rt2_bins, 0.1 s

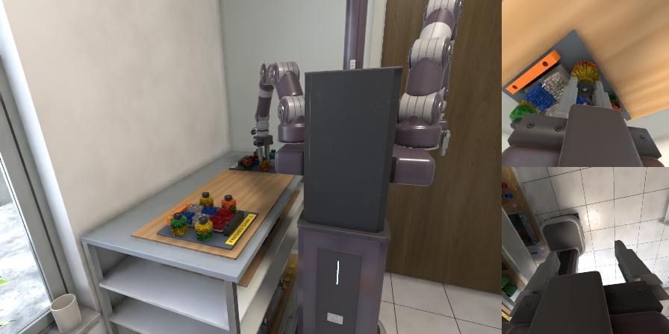R 307 -277 191, 0 0 -100, 0 -100 0, 94. L 423 446 87, 0 0 -100, -72 70 0, 28. Base. Camera -877 -32 494, 87 38 -31, 38 -92 -5

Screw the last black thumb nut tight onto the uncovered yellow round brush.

0 128 128 128 128 128 128 0 128 128 128 128 128 128 254 128 128 128
